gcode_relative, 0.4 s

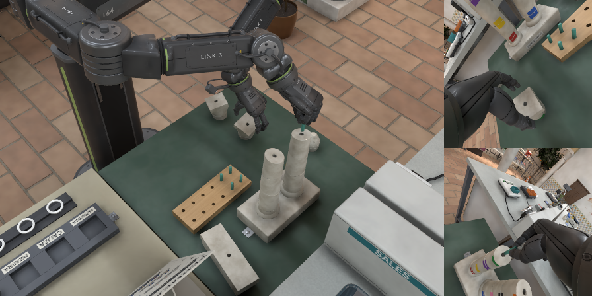R 667 12 301, 4 0 -100, 95 32 4, 0, tips 14 31 105, 14 47 106, 6 38 53, -9 36 47, -18 35 43. L 452 99 75, -16 10 -98, -99 -1 16, 69, tips 13 2 105, 20 -80 105, 5 -81 105, -8 -34 55, -18 -33 50. Base. Camera 998 -637 1067, -42 48 -77, 76 66 0

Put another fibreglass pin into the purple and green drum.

T1 G91 G1 X0.4 Y-0.8 Z-3.8 A0.0 B1.6 C0.7 S0.5
T2 G91 G1 X-0.2 Y1.1 Z-4.6 A0.0 B0.0 C0.0 S69.3
